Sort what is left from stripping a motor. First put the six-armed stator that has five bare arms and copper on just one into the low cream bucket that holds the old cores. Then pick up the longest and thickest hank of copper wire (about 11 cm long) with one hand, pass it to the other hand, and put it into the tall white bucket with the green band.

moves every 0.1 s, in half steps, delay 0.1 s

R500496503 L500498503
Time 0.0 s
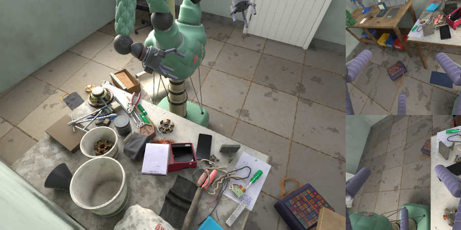C550 R500648434586551499493510401102e461560500 L589647528512541410402494484102e541565635

R499500501499500501500
R497506497497502506500
R496520487496504513500
R494536477492508520500 L499496504
R491554466489512528500
R487570456487516535500
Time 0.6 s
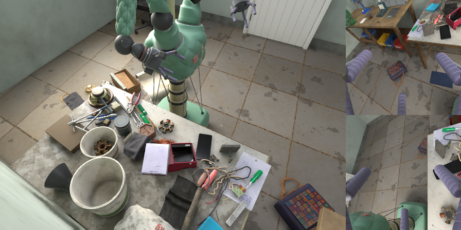C550 R500651433584555496491508401102e461560499 L589647528512541410402494484102e541565635

R484578451485518541500
R484584448485518544500
R484584445483518545500
R484584445483520548500
R484584445482520547500
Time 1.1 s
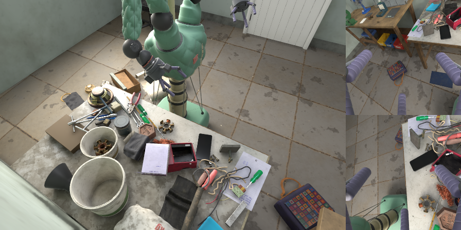C550 R497668422564574482479494402102e461562496 L589646528512541410402494484102e541565635

R483584444482520547500
R483584446482520547500
R481584448483520548500
R484574459485516541500
R487558473486514531500
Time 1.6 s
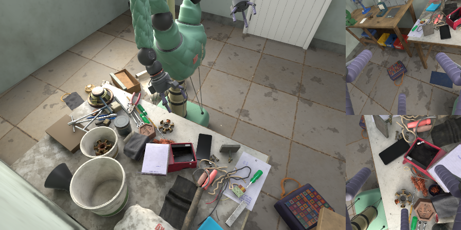C550 R494684411536587467472476407102e463566487 L589646528512541410402494484102e541565635

R489544489489510523500
R490534499490508518500
R492532503490506516500
R490538510490506516500e507506459
R483558528487508521500e510514456
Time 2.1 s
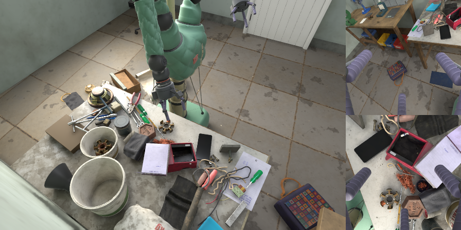C550 R492693409520589459471465411102e465568481 L589646528512541410402494484102e541565635

R476578552485510527500
R469596574480512531500
R464600588479512533500
R462602595478512534500
R465600595479512533500
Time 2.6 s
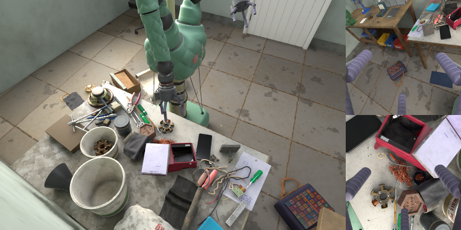C550 R488710419502586449472451417102e468576470 L589646528512541410402494484102e540565635

R468592586479512530500
R472578577482510527500
R478556560486508520500
R485536541489504514500
R490518524
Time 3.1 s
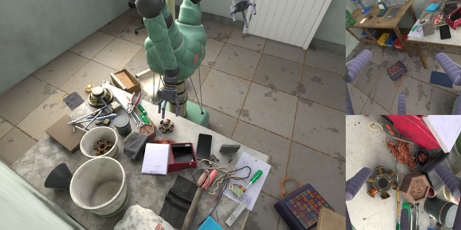C550 R482726433484578440477438425102e475594458 L589646528512541410402494484102e540565635

hold
hold
hold
R500498503
hold
R500500503500502500485
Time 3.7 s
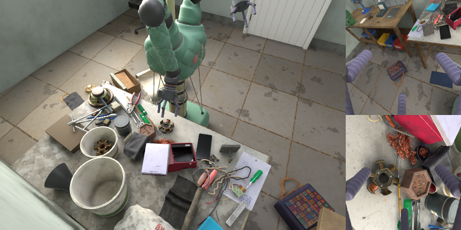C550 R481728435482576438478436427102e476597456 L589646528512541410402494484102e540565635

R499506499
R497516497500502500472
R496532493
R494548489
R493560484
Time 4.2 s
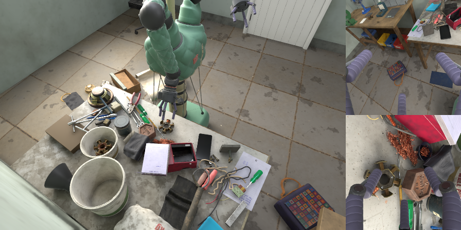C550 R481732434481576438477436427074e476602454 L589646528512541410402494484102e540565635

R493566484
R494562489501502501500
R496554493
R497542494
R497532497
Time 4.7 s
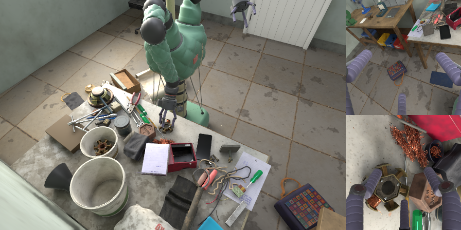C550 R480744431480577439477436427074e476614449 L589646528512541410402494484102e540565635

R499522499
R499514501
hold
R499506504500500500460
R499506504500500500460
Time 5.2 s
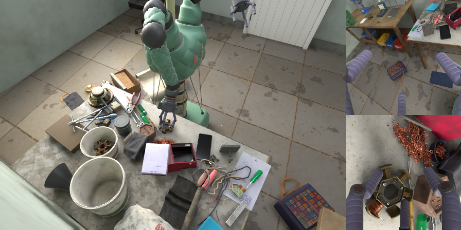C550 R480747431480577439477436427073e476617448 L589646528512541410402494484102e540565635

R499504504500500500460
R500500503500500500460
R500498503500500500460
R499498501499500499460
R499498501499500499460
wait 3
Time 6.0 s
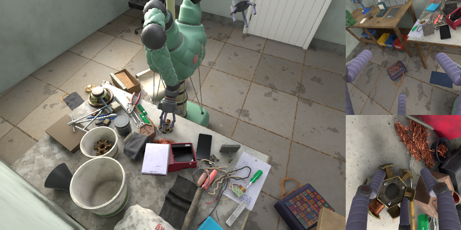C550 R480747431480577439477436427063e476617448 L589646528512541410402494484102e540565635

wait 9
R499492501
R499484501
R497466500
R493444499
R487418496
R480396492
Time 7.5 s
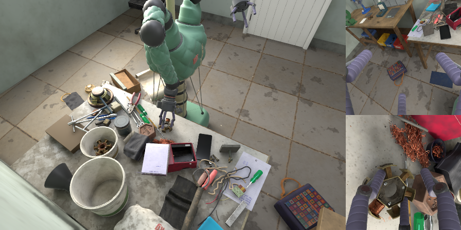C550 R479742431481577439477436427063e475611450 L589646528512541410402494484102e540565635

R472376489
R463366483
R452368480
R440380475499502501500
R419404468499506501500
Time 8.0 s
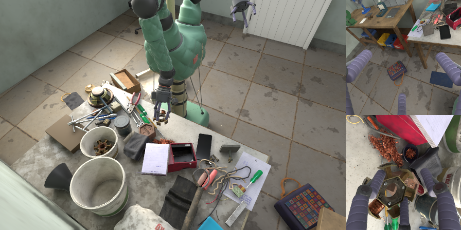C550 R472719427481577439477436427063e468586464 L589646528512541410402494484102e540565635

R402430460497508503500
R384456450494510503500
R372476444493512504500
R364488441493514504500
R361492441493514504500
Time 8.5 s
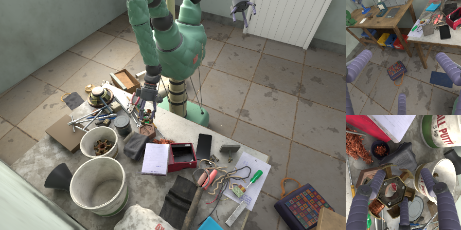C550 R451710417476574438473433430063e458579471 L589646528512541410402494484102e541565635

R358492441493514504500
R358492441492514503500
R358494441492514503500
R358494441492514503500
R360498440493514504500
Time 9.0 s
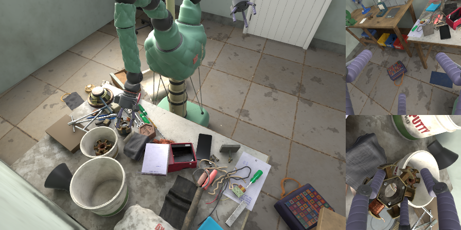C550 R425710405469571437468430436063e449584470 L589646528512541410402494484102e541565635

R362502443494512503500
R374506448494510503500
R388510454496508501500
R415510467
R440508478
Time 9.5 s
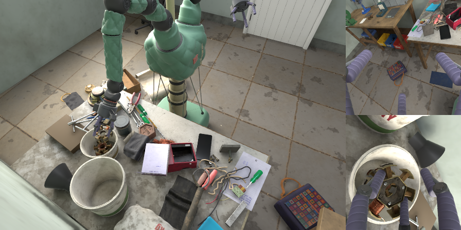C550 R403712396464569437466427440063e442590467 L589646528512541410402494484102e541565635

R465504487
R484500496
hold
hold
hold
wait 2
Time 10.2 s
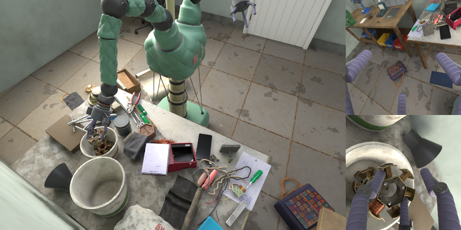C550 R397713393463568437465427441063e439593466 L589646528512541410402494484102e541565635

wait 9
R500502503501500499500
R499512501504500499500
R497528503506500497500
R497544503508500494500
R499558504511500494500
R497566506513498493500
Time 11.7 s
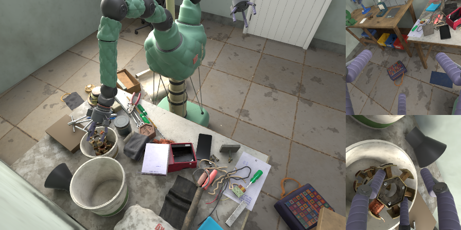C550 R397718393464571439464430439063e438598464 L589646528512541410402494484102e541565635

R497566506513498493500
R499560504
R499544504507500496500
R500532503
R500518503501500499500
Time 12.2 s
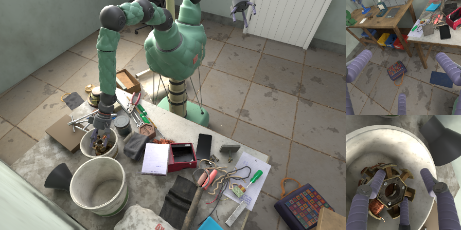C550 R397731393468576444462435434063e435606460 L589646528512541410402494484102e541565635

R500510503
hold
R500500503500500500510
hold
hold
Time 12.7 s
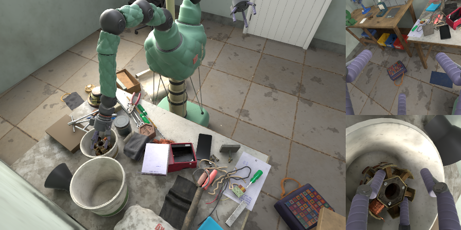C550 R397733393468577444462436433063e435607460 L589646528512541410402494484102e541565635

hold
hold
hold
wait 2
R500494506
R500484506
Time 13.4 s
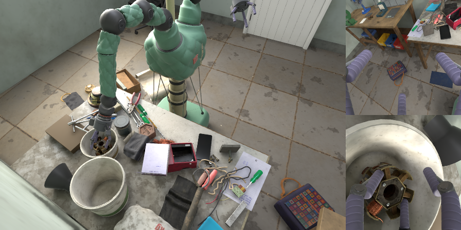C550 R397733393468577444462436433072e435607460 L589646528512541410402494484102e541565635

R501466507
R501444507
R506416511
R510398516500498500503
R519392521500494500500
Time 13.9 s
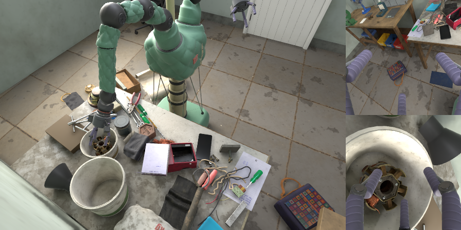C550 R397725394468577444462436433073e436602462 L589646528512541410402494484102e541565635

R530400524500488500505
R541426524500478500500
R552452521500468500506
R562478517500460500500
R568494514499454499500
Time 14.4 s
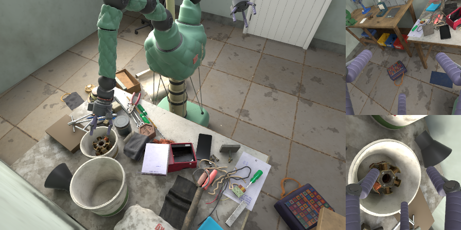C550 R404710398474577441470436429081e441587470 L589646528512541410402494484102e541565635

R574506514500450497500
R576510514500448497504
R578510515501446499500
R578512515500446500503
R578512515500446500500
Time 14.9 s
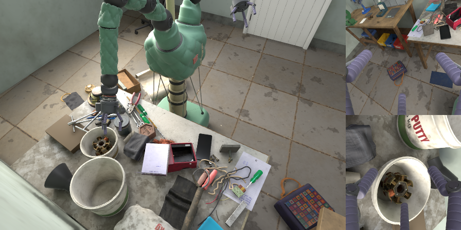C550 R418711400494577436494436423086e441585471 L589646528512541410402494484102e541565635

R578512518499448499500
R576510517499448499500
R576510517500448497505
R576510517500446497500
R576512517501446499500
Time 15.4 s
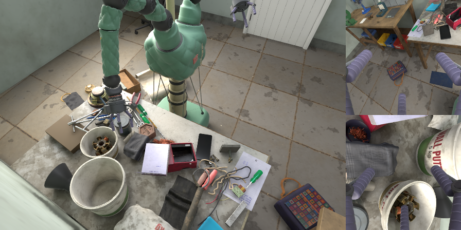C550 R434714403519577439523436427093e440587470 L589646528512541410402494484102e541565635

R575512518500448500500
R575512518500448500505
R575512518500448500500
R575510518499448499500
R575510518499448499500
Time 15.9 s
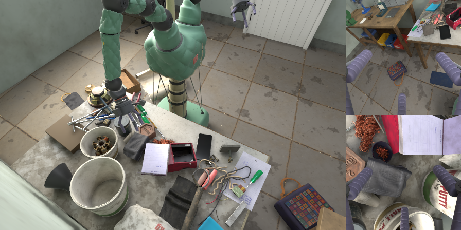C550 R447717406536577448544436437098e440589468 L589646528512541410402494484102e541565635

R575510518499448499504
R574512519500448500500
R572514518500448500500
R568522517500452500500
R559534517501456499500
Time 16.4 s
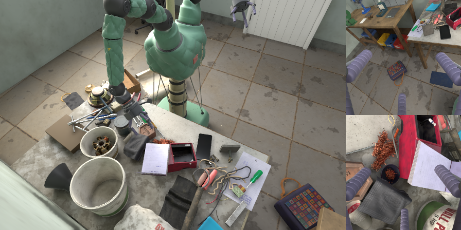C550 R461720408552577462563436456102e442592464 L589646528512541410402494484102e541565635

R547546512501466499500
R533556510500476500500
R518554507500486500500
R509546506
R503528506
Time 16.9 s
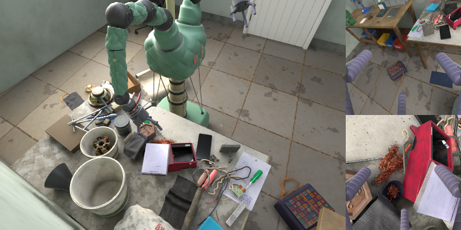C550 R468729410558577474570436468102e443600458 L589646528512541410402494484102e541565635

R500514503
hold
hold
hold
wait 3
R499494504
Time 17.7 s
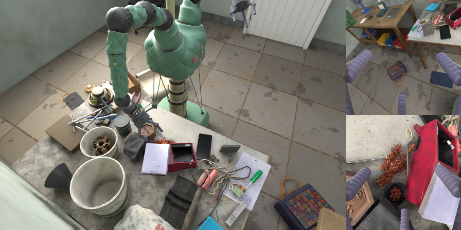C550 R469732410559577474570436468102e443604457 L589646528512541410402494484102e541565635

R499492504
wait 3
R500496503
hold
R500496503500500500479
R500500503
R503504503500500500460
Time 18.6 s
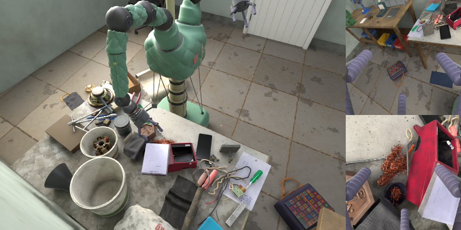C550 R469732410559577474570436468102e443603457 L589646528512541410402494484102e541565635

R506514500499500501460
R510524499500500503460
R516534496501500504460
R518542496501498504476
R520546494501498504500
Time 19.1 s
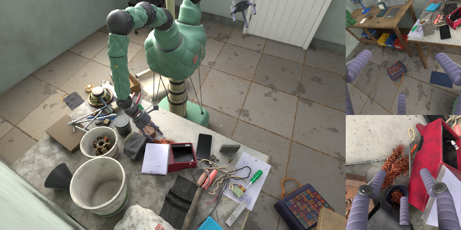C550 R471737410557578475571437468062e443607455 L589646528512541410402494484102e541565635

R517548494501498504500
R516546496501500504500
R511542497501500504495
R506536500
R503530500499500501496
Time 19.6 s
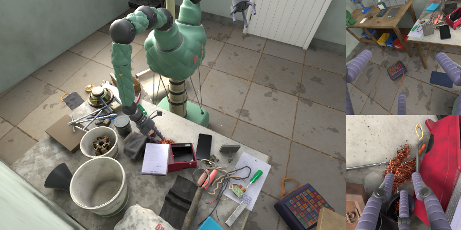C550 R473745409556580476573439468033e445613452 L589646528512541410402494484102e541565635

R500524500
R497520500
R496516501
R496514501
R499514501
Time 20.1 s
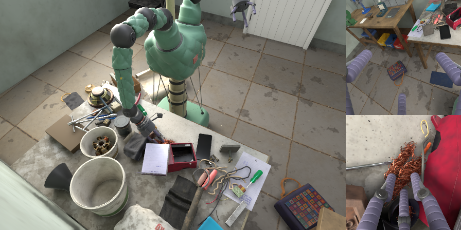C550 R473749408556579476573439468029e444618450 L589646528512541410402494484102e541565635

R500512500500500500470
R501510501
R503510500499500501500
hold
R503500503
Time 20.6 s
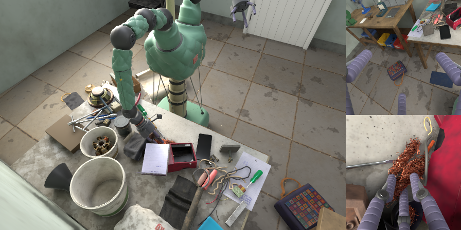C550 R473751408555580476573440468023e444619450 L589646528512541410402494484102e541565635

hold
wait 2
R501498504501500504500 L494502494500500503495
R503494503504500510500 L486506483501502507490
R506488503509500520500 L473516462506504514500
R506482503514500528500 L461524442510506521485
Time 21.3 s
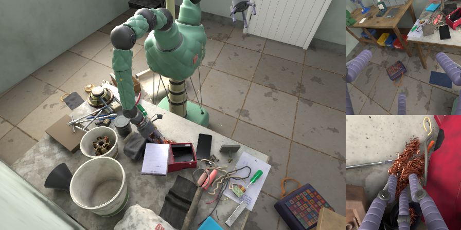C550 R473750408554581476574441468022e445618450 L588647526511542410402492484102e542565634

R506476503519500535500 L449536421513510530500
R501472504519500538500 L437544404516512535488
R493472507516500535500 L430550394517512540500
R483472509511500528500 L424552389519512541494
R470476513 L423550387517512542500
